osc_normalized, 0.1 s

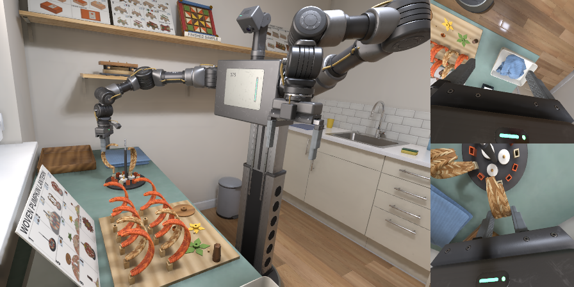R 526 -598 191, 0 1 -100, 70 71 0, 36. L 430 431 441, 0 0 -100, 0 100 0, 110. Base. Camera 986 731 598, -67 -69 -25, -73 68 7

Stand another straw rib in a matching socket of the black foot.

[0.001, 0.000, -0.010, 0.007, -0.001, 0.000, 1.00, 0.000, 0.000, 0.000, 0.000, 0.000, 0.000, -1.00, 0.000, 0.000, 0.000]
